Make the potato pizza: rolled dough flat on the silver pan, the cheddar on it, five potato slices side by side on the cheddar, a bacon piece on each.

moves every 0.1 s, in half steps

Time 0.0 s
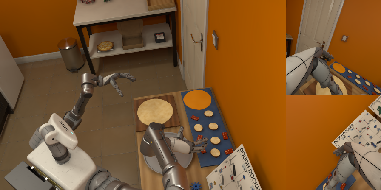C543 R533752449552535578578517440104t509490633i525612635m507613635r489613631e507709348 L451762550576551459443520420104t509510633i525388635m507387635r489387631e351818540

R498498498 L498498498
R498494498 L498494498
R498484498e498482504 L498484500e500486500
R498470498e498466504 L496472500e500474498
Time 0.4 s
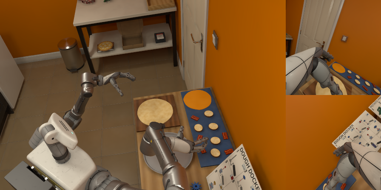C543 R533750449552535578578518440104t509490633i525612635m507613635r489613631e507708347 L451760550576551459443520420104t509510633i525388635m507387635r489387631e352816541

R496456498e498452504 L496458498e500460498
R496448498e498452502 L496450498e502452502
R498442498e498452500 L498442498e504446506
R498448498e500454502 L498448500e502450504
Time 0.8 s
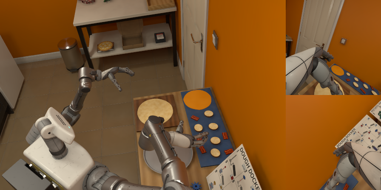C543 R533741449552535578578517440104t509490633i525612635m507613635r489613631e507700347 L451751550576551459443520420104t509510633i525388635m507387635r489387631e352807541

R498452498e500452504 L498452500e500454500
R498452498e498450504 L498454500e500456500
R498452498e498450504 L498452498e502456500
R496454498e498450504 L496454498e502456500
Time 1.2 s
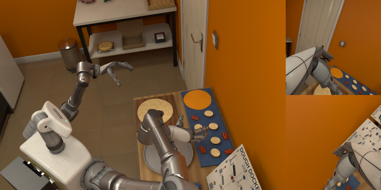C543 R533730449552535578578517440104t509490633i525612635m507613635r489613631e507690347 L451741550576551459443520420104t509510633i525388635m507387635r489387631e352797541

R498456498e498450506 L496456498e500458498
R498452498e498450504 L498454500e500456500
R498454498e498450504 L498454498e500456500
R496454498e498452504 L498454498e502456500
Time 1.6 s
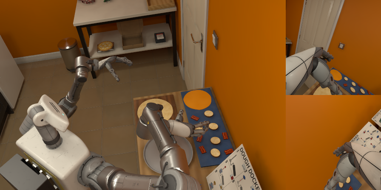C543 R533721449552535578578518440104t509490633i525612635m507613635r489613631e507681347 L451732550576551459443520420104t509510633i525388635m507387635r489387631e352788541

R496456498e498452504 L496456498e502458500
R498462498e498452506 L498462500e500464496
R498476498e499456510 L498476500e495474492
hold
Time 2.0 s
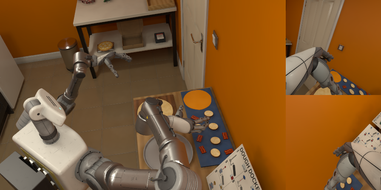C543 R533715448552535578578518440104t509490633i525612635m507613635r489613631e507672348 L451725550576551459443520420104t509510633i525388635m507387635r489387631e351781540

hold
hold
hold
hold
hold
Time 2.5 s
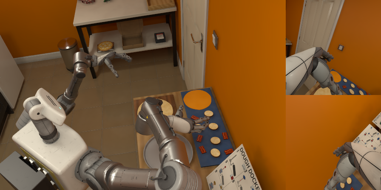C543 R533715449552535578578517440104t509490633i525612635m507613635r489613631e507672348 L451726551576551459443520420104t509510633i525388635m507387635r489387631e351780540

B501505496
B503512490
L494498500 B506519483
R492494505 B509526477
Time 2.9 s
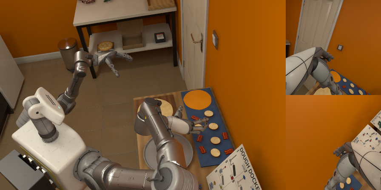C543 R532715447553535577577518439104t509490633i525612635m507613635r489613631e503671348 L452725551575552458442520421104t509510633i525388635m507387635r489387631e352780544

B511534470
B513540464
B515546459
B518552454
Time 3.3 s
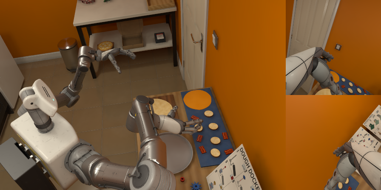C543 R525715447561535571570518431104t509490633i525612635m507613635r489613631e487671350 L456725558570551450434520428104t509510633i525388635m507387635r489387631e356780560

B520557449
B521561445
B522564442
B524568440
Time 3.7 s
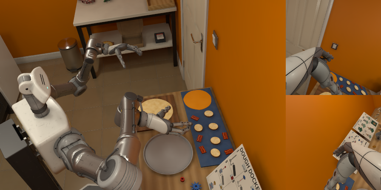C543 R515715446571535561559518421104t509490633i525612635m507613635r489613631e463672356 L464725567561551440424520439104t509510633i525388635m507387635r489387631e365780584

B525570438
B526571436
B526572435
B525572436
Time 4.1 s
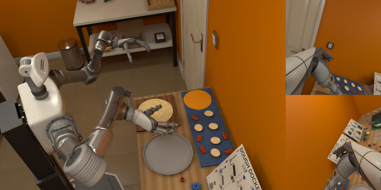C543 R503715448581535547544518412104t509490633i525612635m507613635r489613631e436672369 L475725575550551430414520453104t509510633i525388635m507387635r489387631e381780610

B525571437
B525568438
B524566440
B522563443
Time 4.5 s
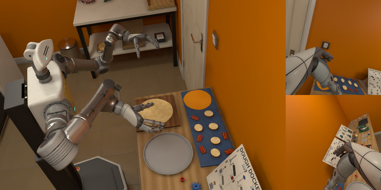C543 R492715451588535532528517405104t509490633i525612635m507613635r489613631e412672385 L487725582537551422407520469104t509510633i525388635m507387635r489387631e401780633

B520560447
B519555451
B517549456
B515543461
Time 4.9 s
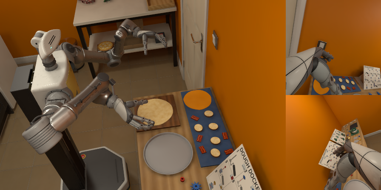C543 R484715456592535519514517402104t509490633i525612635m507613635r489613631e395672401 L497725586525551418404520483104t509510633i525388635m507387635r489387631e419780648

B512537467
B510531473
B507524479
B505516486
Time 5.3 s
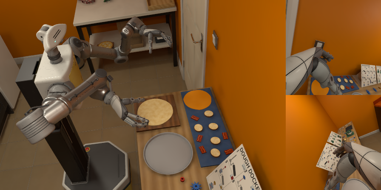C543 R480715458593535512506517402104t509490633i525612635m507613635r489613631e386672411 L503725587518551416402520491104t509510633i525388635m507387635r489387631e431780656

B502508493
hold
hold
hold
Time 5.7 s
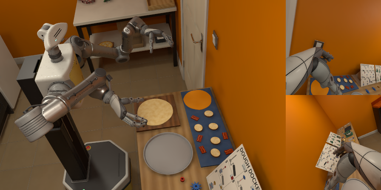C543 R479715458593535510504518402104t509490633i525612635m507613635r489613631e385672413 L504725587517551416402520492104t509510633i525388635m507387635r489387631e432780657

hold
hold
hold
R498502496
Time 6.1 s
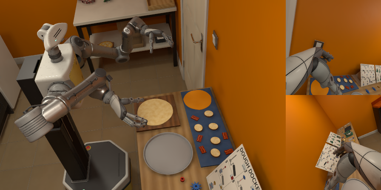C543 R479715458593535511504517402104t509490633i525612635m507613635r489613631e385672413 L504725587517551416402520492104t509510633i525388635m507387635r489387631e432780657

R501510486498498504500
R504522476497496508500e495528482
R510536467495494514500e492542474
R513552463491490519500e494560466
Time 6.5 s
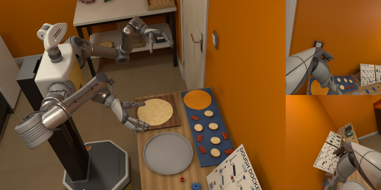C543 R480720454590541512506516401104t509490633i525612635m507613635r489613631e384678409 L504725587517551416402520492104t509510633i525388635m507387635r489387631e432780657

R520570465490484523500e501580464
R524590476490478527500e509592461
R528608494488470529500e522606466
R529622518484462531500e536618471
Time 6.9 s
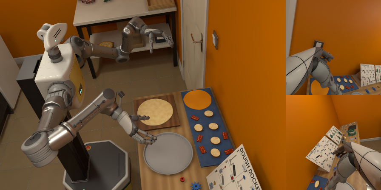C543 R485739450579558522519511402104t509490633i525612635m507613635r489613631e385697401 L504725586517551416402520492104t509510633i525388635m507387635r489387631e432780657

R531628546482454529500e555622484
R533630576482448527500e568624493
R529624598480442525500e579618507
R522614613477438522500e584602522
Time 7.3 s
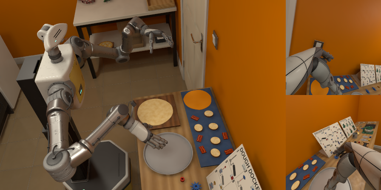C543 R492766464554576537551505414104t509490633i525612635m506613635r489613631e398721399 L504725586517552416402520492104t509510633i525388635m507387635r489387631e432780657

R514600617477440516500e582578526
R506584612479444512500e576566533
R499566600480452507500e569552533
R495548579484462505500e554534528
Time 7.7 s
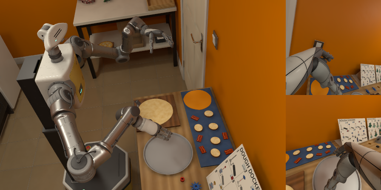C543 R494785486531586541580500440104t509490633i525612635m507613635r489613631e414735406 L504725587517551416402520492104t509510633i525388635m507387635r489387631e432780657

R494530555490474503500
R496512528494486500500
hold
hold
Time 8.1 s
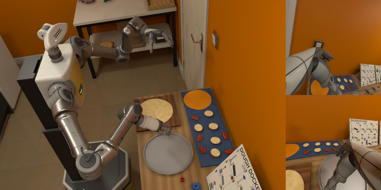C543 R493789494525589539587498451104t509490633i525612635m507613635r489613631e419738408 L504725587517551416402520492104t509510633i525388635m507387635r489387631e432780657

hold
hold
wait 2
R496498500
R494496502
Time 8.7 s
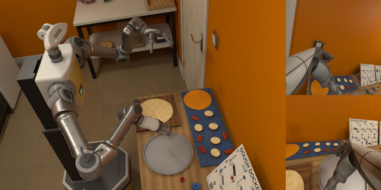C543 R493789494525588540587498451104t509490633i525612635m507613635r489613631e418738408 L504725587517551416402520492104t509510633i525388635m507387635r489387631e432780657

hold
hold
hold
R498498500
Li498500500m499513501r500507501
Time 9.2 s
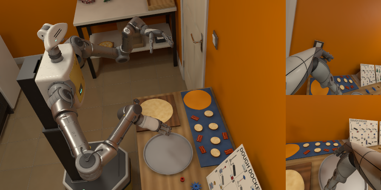C543 R492789494525588540587498451104t509490633i525612635m507613635r489613631e418738408 L504725587517551416402520492104t509510633i525388635m506388635r489387631e432780657

Li495500500m498546486r499535497
Li493500500m499557464r499564471
Li494500500m501545452r500557450
Lm501519465r500528448
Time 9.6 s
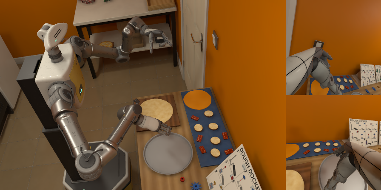C543 R492789494525588540587498451104t509490633i525612635m507613635r489613631e418738408 L504725587517551416402520492074t509510633i517388635m506451593r488456592e432780657

Lr501506474
Lm501502493r501501492
Lm501500495r501500496
hold
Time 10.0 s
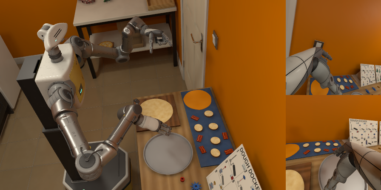C543 R492789494525588540587498451104t509490633i525612635m507613635r489613631e418738408 L504725587517551416402520492073t509510633i517388634m507453581r489457573e432780657

Lr500499497
Rm500499500
Ri498500500m499487501r500493501
Ri495500500m498454486r499465497
Ri493500500m499443464r500436470
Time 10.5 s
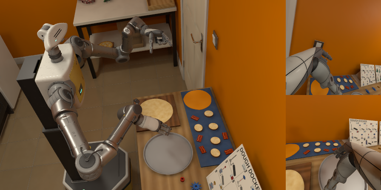C543 R492789494525588540587498451096t509490633i522612635m505591634r488599632e418738408 L504725587517551416402520492073t509510633i517388634m507453580r489457572e432780657

Ri494500499m501455452r500443450
Rm501481465r503472448
hold
hold
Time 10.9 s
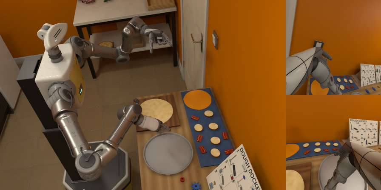C543 R492789494525588540587498451071t509490633i517608636m506547585r489543575e418738408 L504725587517551416402520492073t509510633i517388634m507453580r489457572e432780657

Rm501500495r500500497
hold
hold
R498500502t501505501i499500500 L487526493502494504500t501495501i500508501
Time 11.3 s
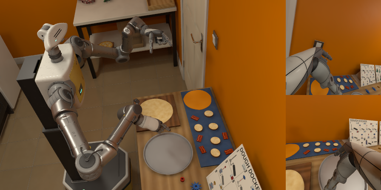C543 R492789494525588540587498451071t509490633i517608636m507547580r489543572e418738408 L504725587517551416402520492073t509510633i517388634m507453580r489457572e432780657

R498504502t501508501i499496500 L477556482503488508500t501492501i499511501
R498506500t502510501i500493500 L464588468505480512500t502490501i500512501
R498506500t502510500i501491500 L457608461507476514500t502490500
R498506500t501509499i500491498 L453622457509474515500t502491499i500505500
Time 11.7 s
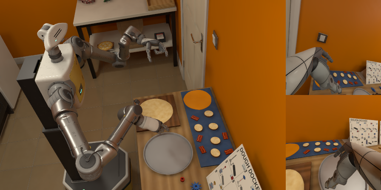C543 R493790494525588540587498451055t511502634i516600636m507547580r489543572e418739408 L498742581524556420403513480055t511498634i516401636m507453580r489456572e425791652

R498508500500498500500t502509496i500491495 L451626455509474515500t501497499i500504499
R498508500t502509493i500491492 L451626455507474518500t501498500i500504499
R498508500t502509491i500491491 L453624457507474518500t500496500i500503500
R498506502t502509492i500491493 L455624457509474515500t501498500i500501500
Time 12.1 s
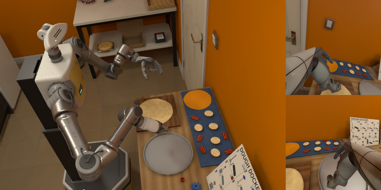C543 R492792493524588540587498451036t513514627i516586627m507547580r489543572e418740408 L489768573531563429407504463047t511493634i516407635m507453580r489456572e410806640

R498510502t502510495i501491496 L457624459509474515500
R500524506t502509498i501490499 L464622466507478514500e419540456
R505542512i501494499 L475620480505484512500e420530478
R507560518i501495500 L490614497505490508500e430520499
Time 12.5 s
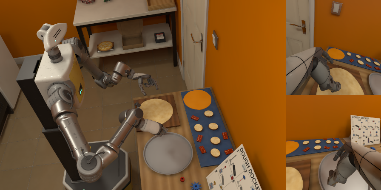C543 R493798494524588540587498451019t515525622i517574624m507547580r489543572e419744409 L482793566536569437414498448046t512492633i516407635m507453580r489456572e393815630

R509570519t500503500 L501600508502494506500e441512510
R509564517t500501500i499500500 L505576514e459504515
R507548514t500502499i501494498m500500499r500501499 L505552512e473502512
R501524508t500501500i500499500m499500500 L501526508e487502509
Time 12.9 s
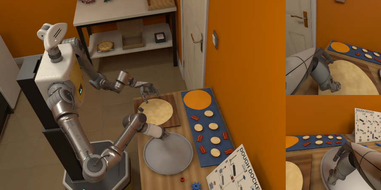C543 R495810497524588540587498451017t516527622i518573623m507547580r489543572e420753413 L483809567536571439416497446046t512492633i516407635m507453580r489456572e383817633

R498506502t500503499i500498499
Rt500502500i499502501m500500501 L498498502
hold
hold
hold
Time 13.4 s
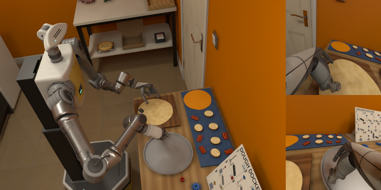C543 R495812498524588540587498451013t516529622i518571624m507547580r489544571e420754413 L484811568536571439416496446046t512492633i516407635m507453580r489456572e382817633

L498496502
R498498504
L496496502
hold
hold
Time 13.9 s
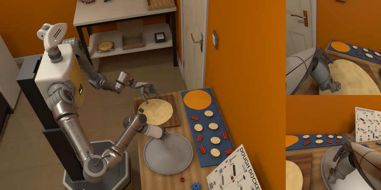C543 R495812498524588540587498451013t516529622i518571624m507547580r489544571e420754414 L483811568536571439416497446046t512492633i516407635m507453580r489456572e382817633

hold
R494516500
R492534499
R492542499
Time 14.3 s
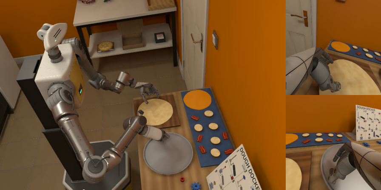C543 R495815498524588540587498451013t516530622i518571624m507547580r489544571e419756414 L483811568536571439416496446046t512492633i516407635m507453580r489456572e382817633

R494536498
R496532500
R496530504
R491518521
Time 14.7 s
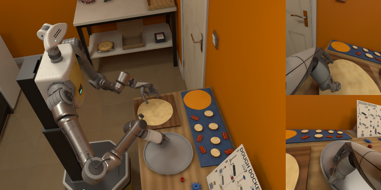C543 R494823498524588540587498451013t516530622i518571624m507547580r489544571e418760415 L483811568536571439416497446046t512492633i516407635m507453580r489456572e382817633

R485504537
R481500545
R483498543
R490484525
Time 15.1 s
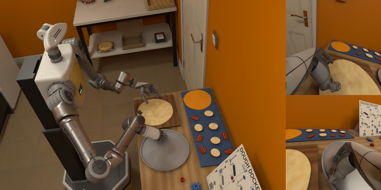C543 R492823505524588540587498451012t516531622i518571624m507547580r489544571e420765419 L483811568536571439416497446046t512492633i516407635m507453580r489456572e382817633

R494468504
R499458482 L498498502
R500460470
R502468470502500500500
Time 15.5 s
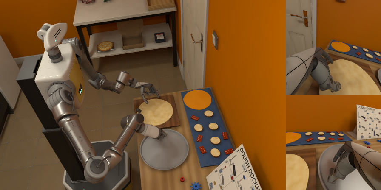C543 R491816501524588540587498451013t516530622i518571624m507547580r489544571e420760416 L483811568536571439416497446046t512492633i516407635m507453580r489456572e382817633

R500476474
R501486486
hold
hold
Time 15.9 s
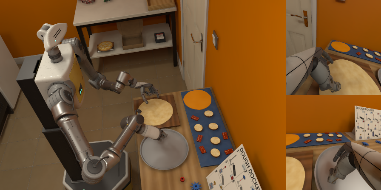C543 R492814499524588541587499451013t516530622i518571624m507547580r489544571e418756413 L483811568536571439416496446046t512492633i516407635m507453580r489456572e382817633

hold
R506502498 L498514502
R512504495 L500530502
R510504497 L500536502
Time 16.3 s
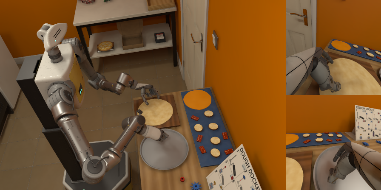C543 R494814498524588541587499451013t516530622i518571624m507547580r489544571e418756413 L484815568536571439416496446046t512492633i516407635m507453580r489456572e381817633

L498530504
L498518504
L498506498
L502504478
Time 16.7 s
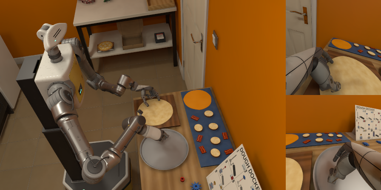C543 R494814498524588541587498451013t516530622i518571624m507547580r489544571e419756414 L484818568536571439416496446046t512492633i517406635m507453580r489456572e379817633

L507504453e520504465
L509502433t500500499e533502460
L509502423e548496475
L509502423500500498500e563490490
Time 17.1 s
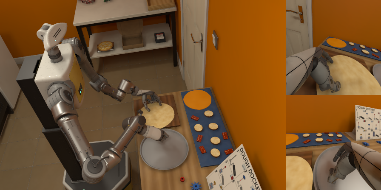C543 R494815498524588541587499451013t516530622i518571624m507547580r489544571e419756414 L486818555536571439416497446045t512490632i516406635m507453580r489456572e385818627

L509502425t500502500e574484497
L509502427i499501499e578480495
L509502425e577478485
L509502425t499503501e560484466
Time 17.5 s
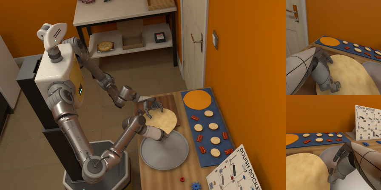C543 R494815498524588541587498451013t516530622i518571624m507547580r489544571e419756414 L487818542537570439416497446044t512490632i516406634m507453580r489456572e399814626

L509502427e541490449
L507502433i500500501e526494444
L506502443t499503500e521494450
L504502466
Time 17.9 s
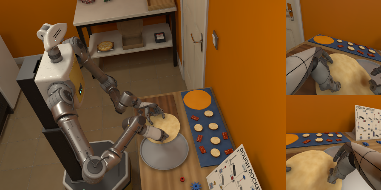C543 R494815498524588541587498451013t516530622i518571624m507547580r489544571e419756414 L489818528536571439416497446046t512491633i516406634m507453580r489456572e406813616

L501502484i501501500
hold
hold
R508514505 L498478500
